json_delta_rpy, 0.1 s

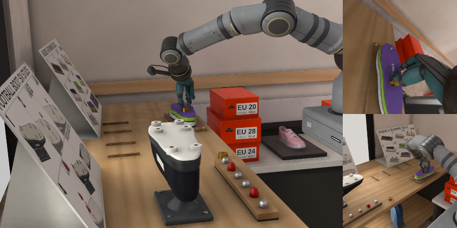R 495 -251 61, 0 -1 -100, -61 -79 1, 1, tips 24 36 99, 13 62 105, 6 37 62. Base. Camera 782 1211 396, -16 -96 -23, -99 17 -3

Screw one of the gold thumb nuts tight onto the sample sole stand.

{"arm": {"grip": 0.52, "thumb": {"thumb_x": -3.0, "thumb_y": -3.8, "thumb_z": -0.9}}}
